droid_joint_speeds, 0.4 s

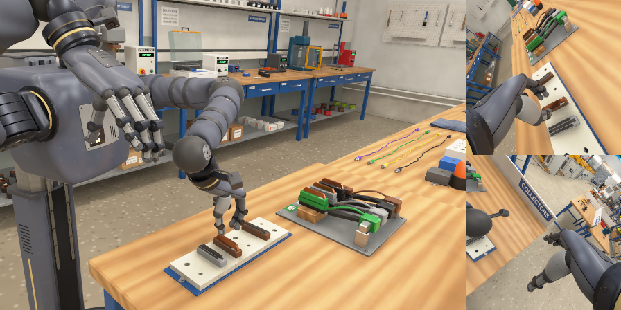R joints 121 70 -77 118 -88 98 -133, 437 -304 1223, 0 0 -100, 100 0 0, 96, tips 15 -12 123, 21 106 124, 4 106 125, -13 107 122, -28 104 102. L joints 98 -6 -104 79 83 -110 151, 504 -35 960, 0 0 -100, -35 -94 0, 26, tips 15 -26 124, 24 -67 126, 6 -67 125, -10 -40 66, -21 -39 60. Torso joints 680. Base. Camera 765 -707 1392, -34 88 -34, 92 38 6

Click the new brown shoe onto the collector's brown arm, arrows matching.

[-0.01, 0.01, 0.00, 0.00, -0.01, -0.01, -0.01, 0.00, 0.000, 0.000, 0.000, 0.000, 0.000, 0.000, 0.000, 0.000, 0.000, 0.000, 0.000, 0.000, 0.000, 0.000, 0.000, -0.07, -0.01, 0.02, -0.02, -0.07, -0.02, 0.00, 0.72, 0.000, 0.000, 0.000, 0.000, 0.000, 0.000, 0.000, 0.000, 0.000, 0.000, 0.000, 0.000, 0.000, 0.000, 0.000, 0.002, 0.000, 0.000, 0.000]
